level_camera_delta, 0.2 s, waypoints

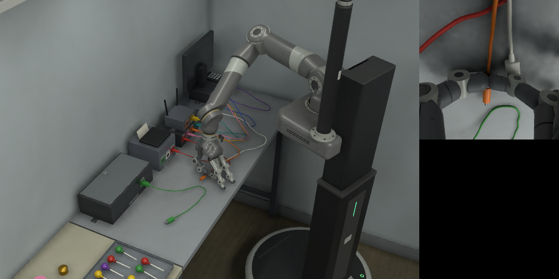R 6 1515 1793, -3 99 -15, 78 -7 -62, 0, tips 0 -12 158, 30 110 169, 0 7 159, -30 106 171. Base. Camera 1523, 1 60 80, 100 -1 0

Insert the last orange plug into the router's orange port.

R501503500500500500503t500496500i500508494m500506501r500512492
